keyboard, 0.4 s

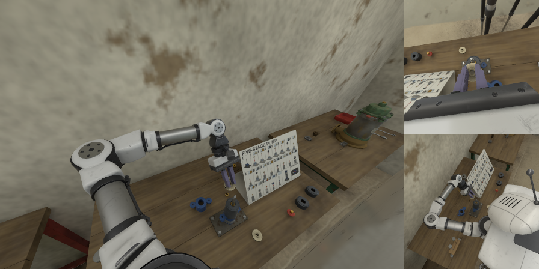R 111 473 303, 30 82 -49, -85 -1 -53, 17. Base. Camera 735, 0 61 79, 100 0 0

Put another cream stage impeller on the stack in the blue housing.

> d3 s6 x17
